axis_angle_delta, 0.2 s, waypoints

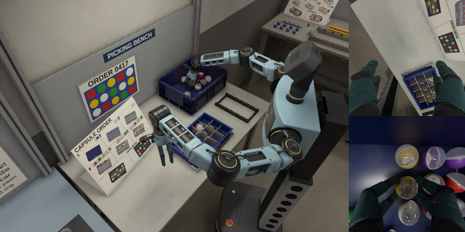R 587 -490 50, 16 -23 -96, -44 -89 14, 33, tips 19 -25 131, 19 25 131, -19 25 131, -19 -25 131. L 550 254 250, 0 0 -100, 64 -77 0, 112, tips 18 66 131, 19 -66 131, -19 -66 131, -19 66 131. Base. Camera 311 874 1160, 19 -66 -72, -96 -28 0

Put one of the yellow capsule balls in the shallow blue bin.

right position: -0.5 1.1 4.2; rotation: 0.99 0.14 0.00 0.5; gripper: 1.5; thumb: 0.0 0.7 -0.1; index: 0.0 -1.1 -0.3; middle: 0.0 -1.0 -0.2; ring: 0.0 1.0 -0.2
left position: 0.0 0.0 0.0; rotation: 0.24 -0.02 -0.97 0.9; thumb: 0.0 0.0 0.0; index: 0.0 0.0 0.0; middle: 0.0 0.0 0.0; ring: 0.0 0.0 0.0
base: 0.0 0.0 0.1
